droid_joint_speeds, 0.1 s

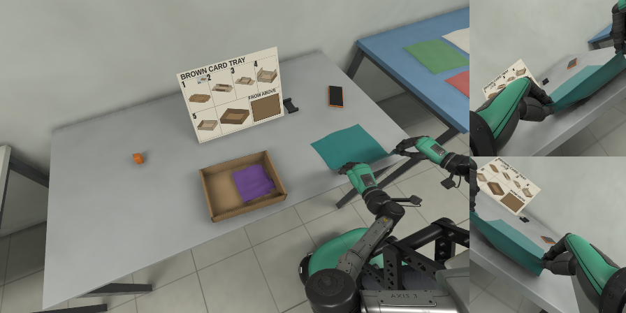R joints 25 60 -77 129 -40 -58 97, 393 -113 871, 52 13 -84, 83 13 54, 0, tips 17 42 126, 22 52 126, 7 49 127, -13 47 122, -27 49 110. L joints 32 60 -84 129 -40 -58 99, 392 105 868, 51 -16 -84, -83 16 -54, 0, tips 14 -39 125, 21 -51 126, 3 -48 125, -12 -47 122, -28 -49 109. Torso joints 315. Base. Camera 203 612 1601, 49 -16 -86, -38 -93 -4

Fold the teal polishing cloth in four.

[0.34, -0.07, 0.16, 0.06, 1.08, -0.09, -0.54, 1.00, 0.000, 0.000, 0.000, 0.000, 0.000, 0.000, 0.000, 0.000, 0.000, 0.000, 0.000, 0.000, 0.000, 0.000, 0.000, 0.34, 0.03, 0.14, 0.09, 1.09, 0.06, -0.52, 1.00, 0.000, 0.000, 0.000, 0.000, 0.000, 0.000, 0.000, 0.000, 0.000, 0.000, 0.000, 0.000, 0.000, 0.000, 0.000, 0.000, 0.000, 0.000, 0.00]
